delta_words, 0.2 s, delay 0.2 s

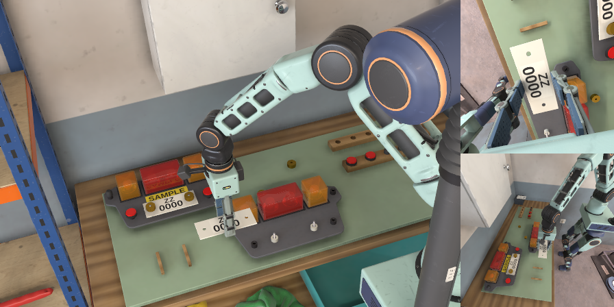R -97 1057 1006, -1 100 2, -30 -2 95, 54. Base. Camera 1187, -5 64 76, 100 8 0

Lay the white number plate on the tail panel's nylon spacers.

R right 97 up 2 away 15 tipaway 0 close 6 B500500500
